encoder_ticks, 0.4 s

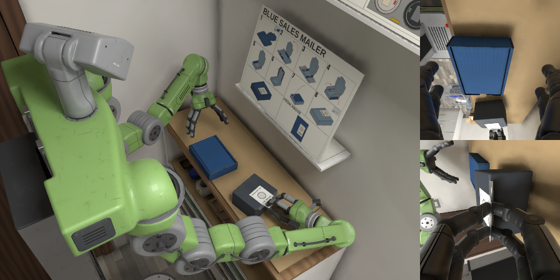R joints 14 25 34 16 118 -142 120, 527 -90 958, -24 91 -34, 9 -32 -94, 0, tips 19 -3 146, 18 6 146, -18 4 146, -18 -5 145. L joints 25 2 62 46 95 -164 -124, 506 315 992, -1 -34 -94, 100 -3 0, 126, tips 18 77 146, 18 -76 145, -18 -76 146, -18 76 146. Torso joints 780. Base. Camera -32 -619 2050, 35 59 -73, 86 -51 0
2202,2336,2429,2231,3386,430,3416,0,19,-3,146,18,6,146,-18,4,146,-18,-5,145,2336,2070,2755,2575,3125,179,636,126,18,77,146,18,-76,145,-18,-76,146,-18,76,146,780,0,0,2048

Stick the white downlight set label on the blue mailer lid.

2202,2328,2446,2229,3390,427,3426,0,19,26,124,18,-35,112,-18,-38,110,-18,35,113,2336,2071,2754,2575,3124,179,637,126,18,77,146,18,-76,145,-18,-76,146,-18,76,146,780,0,0,2048
